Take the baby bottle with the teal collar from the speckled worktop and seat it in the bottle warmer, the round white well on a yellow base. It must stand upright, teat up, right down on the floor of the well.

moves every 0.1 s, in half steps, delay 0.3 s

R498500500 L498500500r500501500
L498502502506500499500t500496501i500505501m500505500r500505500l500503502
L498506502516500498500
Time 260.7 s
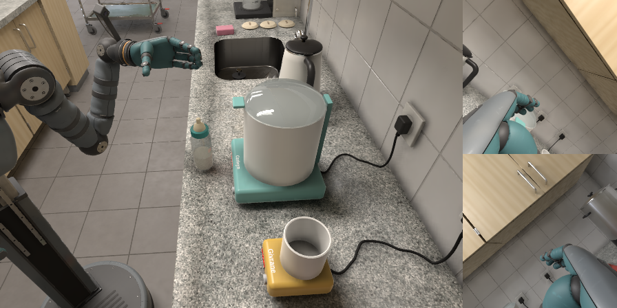C544 R420570297566498576572470437096t515488623i521606624m504606625r487607622l472604602e318620268 L462573400546500411412513454096t515512623i521394624m504394625r487393622l472396602e395636408

R496498501 L499512504529500496500t500496501i500505501m500505500r500505500l500503502
L501518504539502495500t500496501m500501500r500504500l500504502
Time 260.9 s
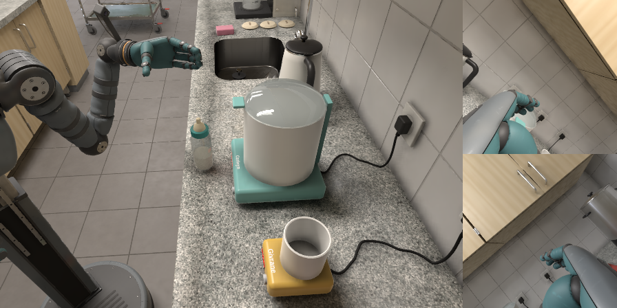C544 R420570297566498576572471437096t515488623i521606624m504606625r487607622l472604602e318619268 L463574400546503411412515455096t515510624i521398625m504396625r488396622l472397603e395636409

L503518504545502494500t500490502i500504501m500502500
L503520504549504492500t500497500i500502500m500503500r500502500l500501501
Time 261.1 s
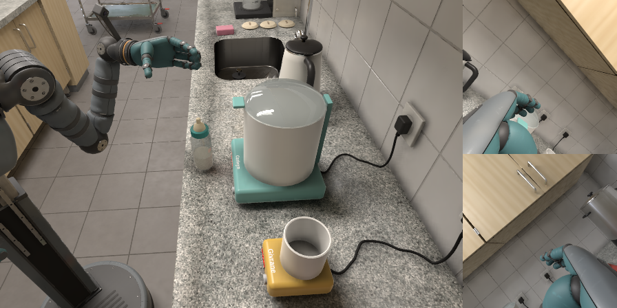C544 R420570297566498576572471437096t515488623i521606624m504606625r487607622l472604602e318619268 L463576400546513412412522457093t515508624i521400625m504399625r488399622l472399604e395635411

L501520504553506493500t500494501i500503500m500502500
L501520504553506493500t500487501i500507501m500505500
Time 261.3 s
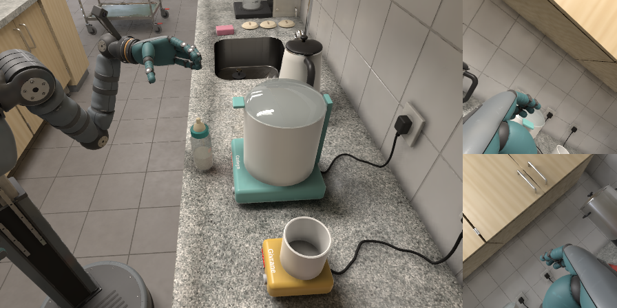C544 R419570297566498575572471437096t515488623i521606624m504606625r487607622l472604602e318619268 L463578401546524414412529461089t515505625i521401626m504399625r488401622l472401605e395633414

L503520504553508493500t500499500i500501500m500501500
L503520504553510493500t500506498i500498499l500499500
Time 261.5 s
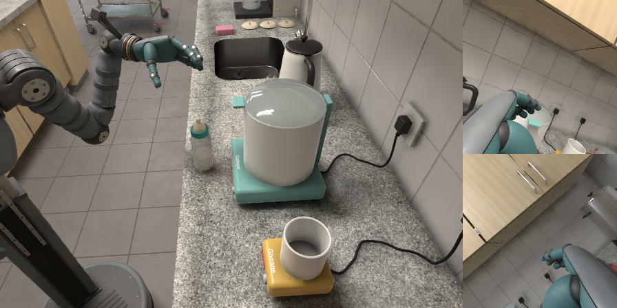C544 R420570297566498576572471437096t515488623i521606624m504606625r487607622l472604602e318619268 L464581401545540420413538470085t515502625i521403626m504401625r488401622l472401605e395631418

L501522504551510493500t500510498
L501524504551512493500
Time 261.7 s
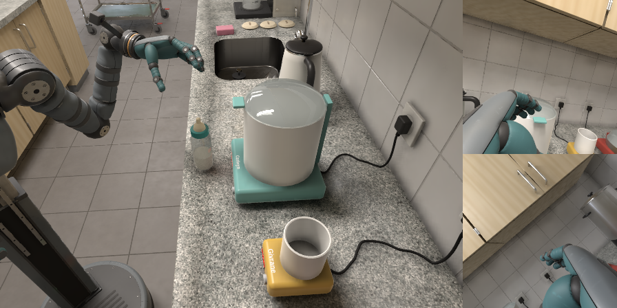C544 R420570297566498576572471437096t515488623i521606624m504606625r487607622l472604602e318619268 L465585402543558431413547485076t515496626i521406626m504403625r488401622l472402606e395629422

L501526504551514493500i500499500
L501530504551516495500
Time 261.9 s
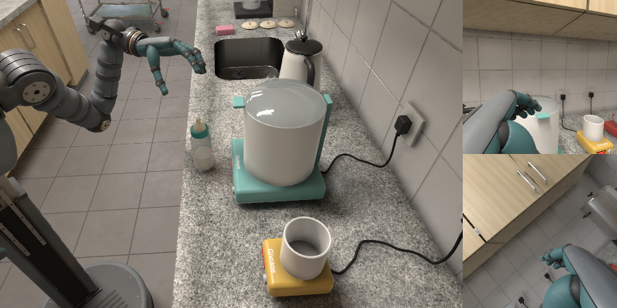C544 R420570297566498576572471437096t515488623i521606624m504606625r487607622l472604602e318619268 L465587403543567439414550494084t515502625i521404625m504403625r488401622l472402606e395626425

L501534504551518495500
L503538504549518494500
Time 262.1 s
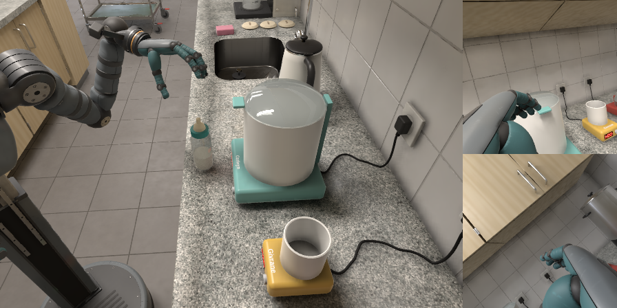C544 R420570297566498576572471437096t515488623i521606624m504606625r487607622l472604602e318619268 L466590404541577451415552509086t515504624i521403625m504402625r488401622l472401605e395624428

L501540504545518494500
L499536504539516495500
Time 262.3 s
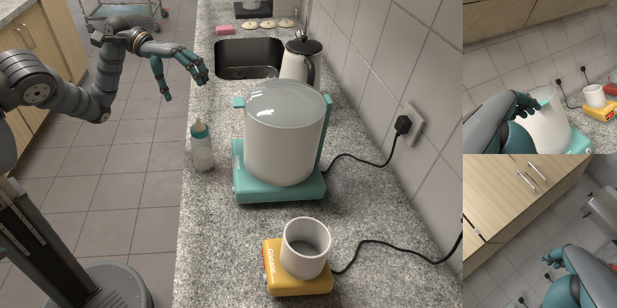C544 R420570297566498575572471437096t515488623i521606624m504606625r487607622l472604602e318619268 L466594405540584464417550525086t515504624i521402625m504402625r488401622l472401605e395623430

L499530504531512498500
L498522502520510499500
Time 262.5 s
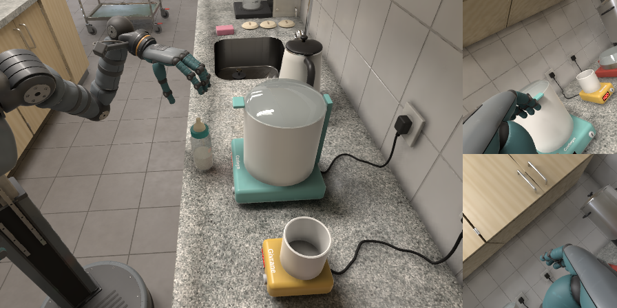C544 R420570297566498575572471437096t515488623i521606624m504606625r487607622l472604602e318619268 L467600406539589479421545542086t515504624i521403625m504402625r488401622l472401605e393622431

L498512502510506497500
L498504500504502499500
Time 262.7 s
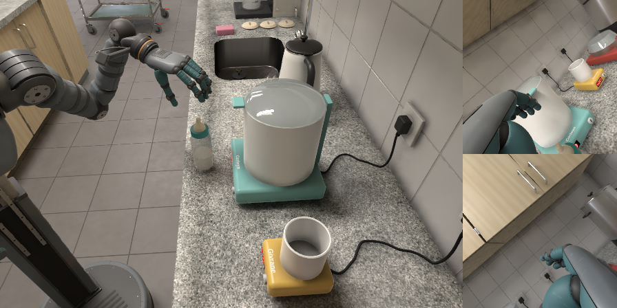C544 R420570297566498575572471437096t515488623i521606624m504606625r487607622l472604602e318619268 L467603407539591487423540550086t515504624i521403625m504402625r488401622l472401605e392621431

hold
hold
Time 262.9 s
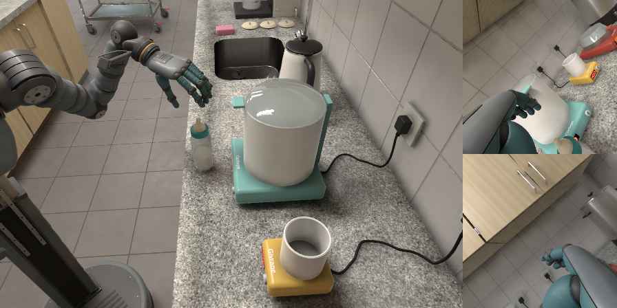C544 R420570297566498575572471437096t515488623i521606624m504606625r487607622l472604602e318619268 L467605407540591489424539552086t515504624i521403625m504402625r488401622l472401605e392621431

hold
hold
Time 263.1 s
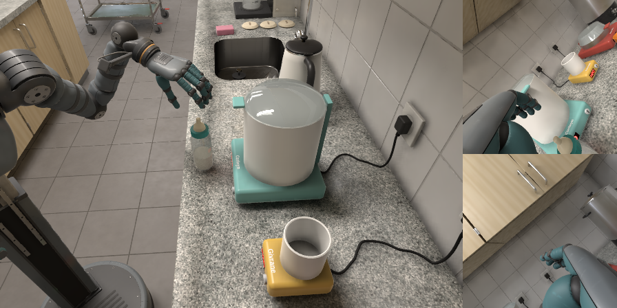C544 R420570297566498576572471437096t515488623i521606624m504606625r487607622l472604602e318619268 L467605407540591489424539553086t515504624i521403625m504402625r488401622l472401605e392621431

hold
L494496499
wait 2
L498504500t500499500i500501500m500501500r500501500l500498499
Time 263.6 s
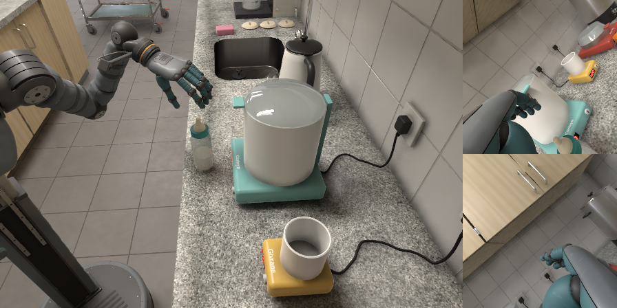C544 R420570297566498576572471437096t515488623i521606624m504606625r487607622l472604602e318619268 L467604407540591489424539552086t515504624i521403625m504402625r488401622l472401605e392621431

L504528499t500494500i500505500m500505500r500505500l500501501
L512554498i500505500r500505500
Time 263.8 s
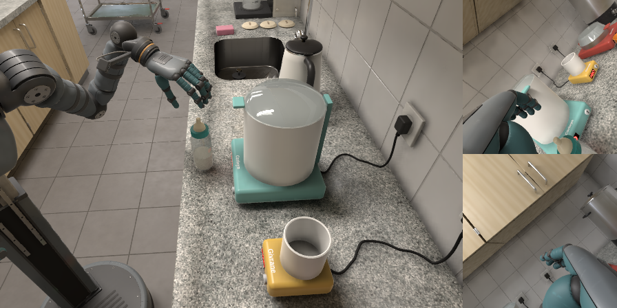C544 R420570297566498576572471437096t515488623i521606624m504606625r487607622l472604602e318619268 L467604407540591489424539552086t515504624i521403625m504402625r488401622l472401605e392621431

L514574498t500495500i500505500m500505500r500505500
L514584498t500495500i500505500m500505500r500505500l500505502
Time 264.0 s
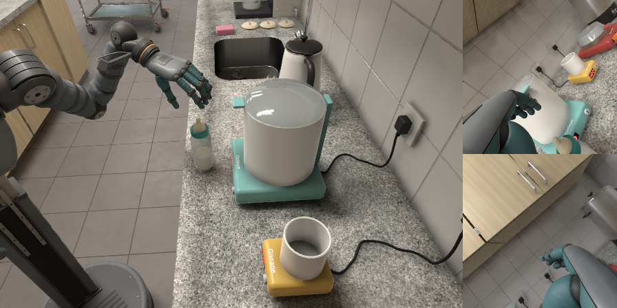C544 R420570297566498575572471437096t515488623i521606624m504606625r487607622l472604602e318619268 L468609407539591489424539553080t515501624i521406625m504405625r488404622l472401605e390622430

L508572499t500495500i500505500m500505500r500505500l500505502e475528458
L502552498t500495500i500505500m500505500r500505500l500505502
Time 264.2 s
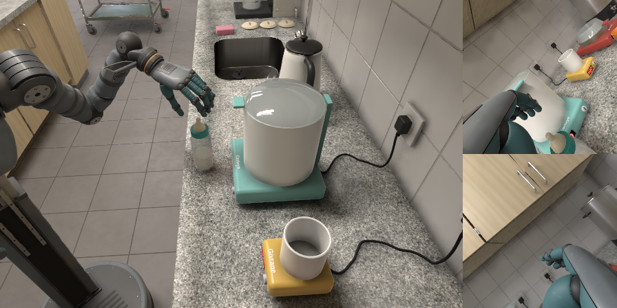C544 R420570297566498575572471437096t515488623i521606624m504606625r487607622l472604602e318619268 L469615406539591489424539552075t515498624i521408625m504407625r488407621l472404606e387626426

L500532500t500495500i500505500m500505500r500505500l500506501
L498518500t500495500i500505500m500505500r500505500
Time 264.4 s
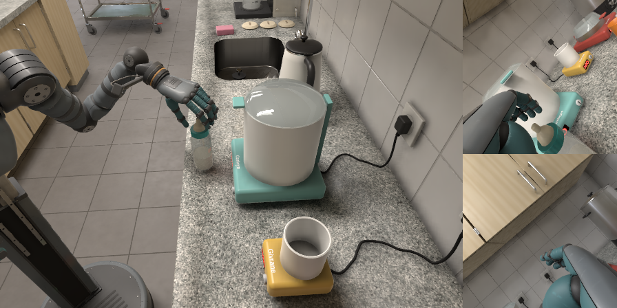C544 R420570297566498575572471437096t515488623i521606624m504606625r487607622l472604602e318620268 L471624406539591489424539552069t515495624i521411625m504411625r488410621l472408608e384629422

Lt500495500i500505500m500505500r500505500l500504500
Lt500495500i500505500m500505500r500505500l500504500
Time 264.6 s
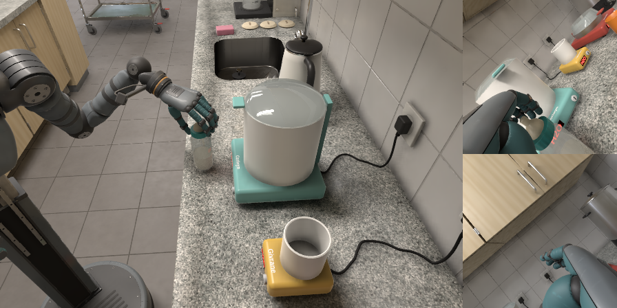C544 R420570297566498575572471437096t515488623i521606624m504606625r487607622l472604602e318620268 L471628406540591489424539553064t515493624i521414625m504414625r488413621l472411609e383630419

L498498502t500496500i500505500m500505500r500505500l500504500
Lt500496500i500505500m500505500r500505500l500504500
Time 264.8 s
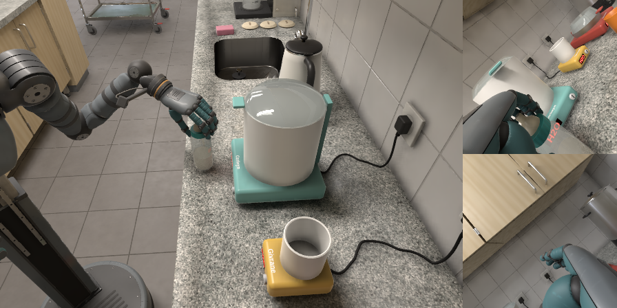C544 R419570297566498575572470437096t515488623i521606624m504606625r487607622l472604602e318620268 L471629406540591489424539552057t515490624i521417625m504417625r488416621l472415609e382630419

Lt500501500i500505500m499500500r500505500l500504500
Lt500498500i500501500m500501500r500505500l500505500
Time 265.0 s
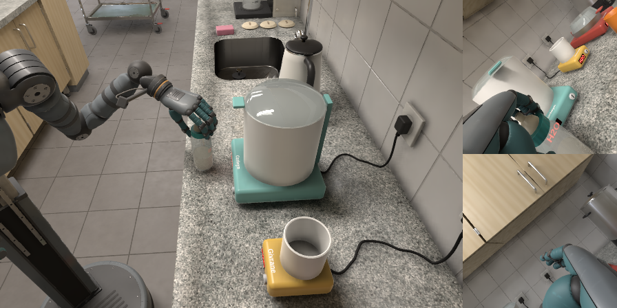C544 R419570297566498576572471437096t515488623i521606624m504606625r487607622l472604602e318620268 L471629406540591489424539552053t515488624i521420625m504419625r488419621l473418610e382630419

Lt500491500i500503500m500502500
Lt500483498i500506499m500504499
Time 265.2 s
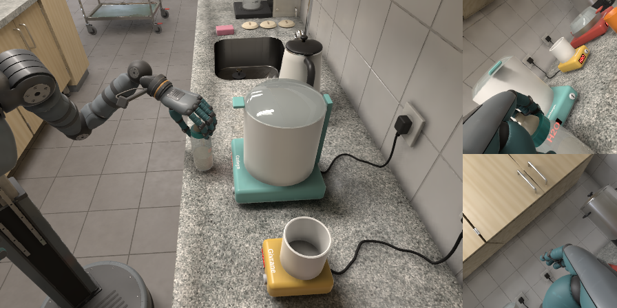C544 R420570297566498576572471437096t515488623i521606624m504606625r487607622l472604602e318620268 L471629406540591489424539552052t515489624i521422625m504420625r488423622l472421610e382630419

Lt501479497i500510499m500506499
hold
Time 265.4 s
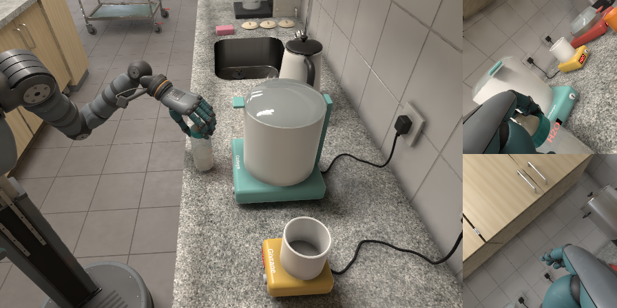C544 R420570297566498575572471437096t515488623i521606624m504606625r487607622l472604602e318620268 L471629406540591489424539552052t515488625i521422625m504420626r488425622l472423610e382630419

Lt501480496i499513498m500509498r500503500l500503500
hold
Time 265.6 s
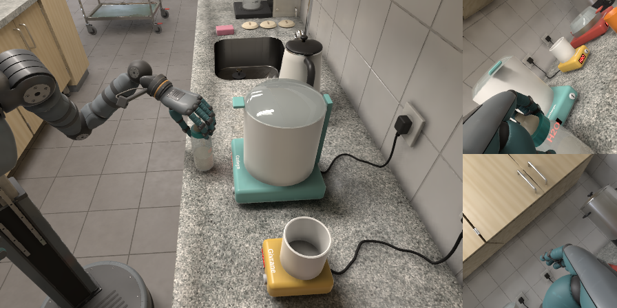C544 R420570297566498575572471437096t515488623i521606624m504606625r487607622l472604602e318620268 L471629406539591489424539552049t515485624i521422625m504420625r488425622l472424610e382630419

Lt501480496
Li500513498
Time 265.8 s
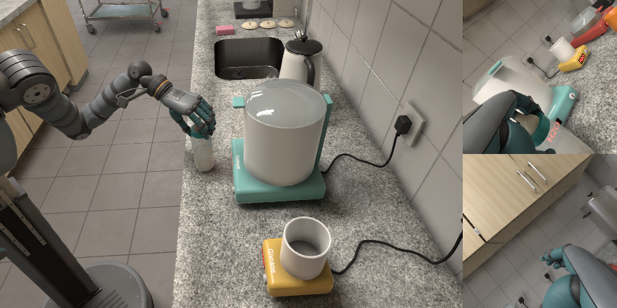C544 R420570297566498576572471437096t515488623i521606624m504606625r487607622l472604602e318620268 L471629406539591489424539552048t516485624i521422626m504420625r488426622l472424610e382630419

hold
hold
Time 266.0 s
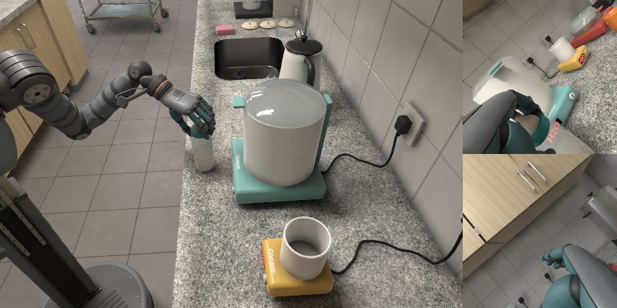C544 R420570297566498575572471437096t515488623i521606624m504606625r487607622l472604602e318620268 L471629406539591489424539552048t516485624i521422625m503421625r488428622l472426610e382630419

hold
hold
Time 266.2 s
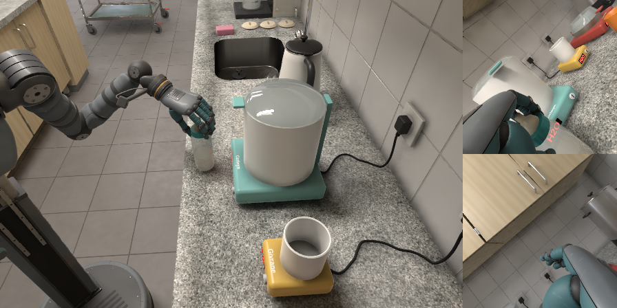C544 R420570297566498575572471437096t515488623i521606624m504606625r487607622l472604602e318620268 L471629406540591489424539552048t516485624i521423625m503421625r488428622l472427610e382630419

hold
hold
